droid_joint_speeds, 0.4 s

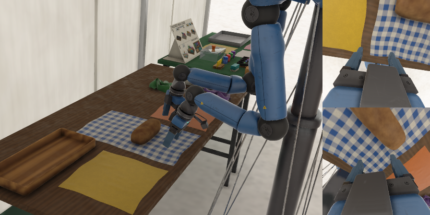R joints -26 0 101 -3 -94 -24, 434 -57 897, 15 1 -99, 76 -64 11, 80. L joints -19 -24 122 -7 -79 15, 351 148 904, 34 0 -94, -6 -100 -2, 76. Torso joints 790. Base. Camera -81 1452 1632, 32 -86 -40, -92 -38 7

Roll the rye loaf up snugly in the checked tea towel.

[-0.02, -0.35, 0.28, -0.05, 0.21, 0.69, 0.29, -0.02, 0.00, -0.09, 0.01, 0.09, 0.03, 0.32, 0.000, 0.000, 0.000, 0.000]
